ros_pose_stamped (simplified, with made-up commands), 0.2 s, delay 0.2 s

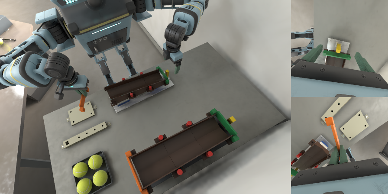R 451 -240 197, 0 0 -100, -46 -89 0, 5. L 470 238 140, -1 0 -100, 100 0 -1, 104. Base. Camera 906 -89 794, -44 15 -89, 45 89 -7
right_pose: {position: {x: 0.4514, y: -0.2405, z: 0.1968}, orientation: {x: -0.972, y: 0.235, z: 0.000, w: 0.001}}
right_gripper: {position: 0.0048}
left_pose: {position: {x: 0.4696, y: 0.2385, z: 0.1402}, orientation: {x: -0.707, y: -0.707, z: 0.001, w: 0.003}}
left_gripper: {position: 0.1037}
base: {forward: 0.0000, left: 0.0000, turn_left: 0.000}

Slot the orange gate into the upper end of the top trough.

right_pose: {position: {x: 0.4452, y: -0.1679, z: 0.1847}, orientation: {x: -1.000, y: 0.015, z: 0.000, w: 0.004}}
right_gripper: {position: 0.0004}
left_pose: {position: {x: 0.4695, y: 0.2386, z: 0.1397}, orientation: {x: -0.707, y: -0.707, z: 0.001, w: 0.003}}
base: {forward: -0.0001, left: 0.0002, turn_left: 0.000}
